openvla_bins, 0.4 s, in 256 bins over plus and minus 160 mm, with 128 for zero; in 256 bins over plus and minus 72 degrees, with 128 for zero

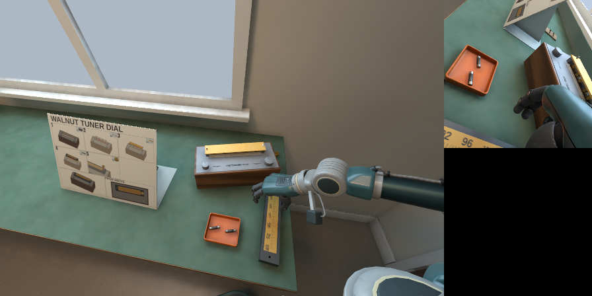R 154 179 571, 1 68 73, -91 -30 29, 66, tips 15 6 124, 23 87 125, 6 87 125, -10 41 66, -21 39 59. Base. Camera 1432, 0 -68 -73

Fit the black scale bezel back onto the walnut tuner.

139 153 125 128 118 118 175 128 128 128 128 128 128 128 128 128 128 128 128 128 128 128 128 128 128
